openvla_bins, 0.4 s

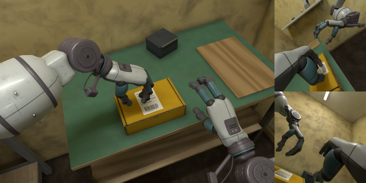R 183 22 644, -31 -39 87, -17 -87 -46, 74, tips 21 11 153, 30 105 155, 6 105 155. L -4 26 690, 10 62 77, -94 31 -13, 28, tips 21 -34 153, 30 -82 155, 6 -82 155. Base. Camera 710, -10 -63 -77

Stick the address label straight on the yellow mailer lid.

128 128 128 128 128 128 159 128 128 128 128 128 128 128 128 128 80 132 91 128 128 128 73 128 130 128 128 126 128 128 125 129 128 128 128
